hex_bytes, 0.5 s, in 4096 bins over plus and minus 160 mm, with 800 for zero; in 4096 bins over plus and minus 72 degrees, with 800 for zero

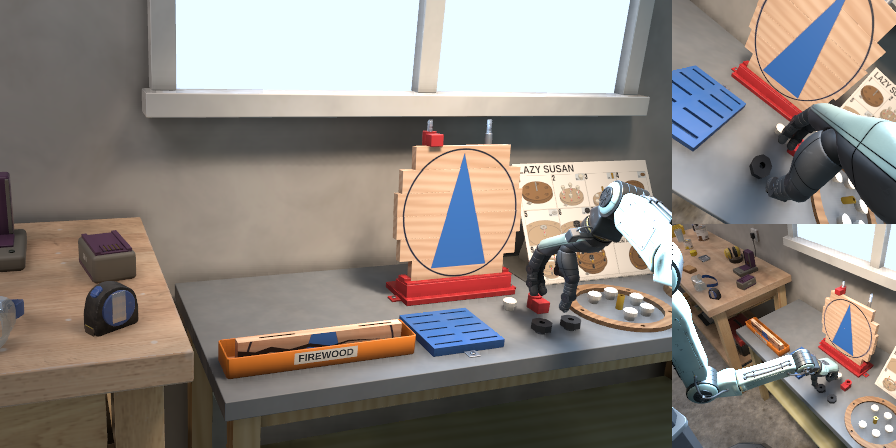R 471 557 1345, -1 100 0, -39 -1 92, 60, tips 19 16 149, 31 95 150, 8 96 150, -13 49 80. Base. Camera 638, 2 31 95, 100 -6 0

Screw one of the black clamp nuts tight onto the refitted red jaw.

87D7FD99E8017FA7D790C80583E7FA7F37DC8008017D77FA800800800800800800
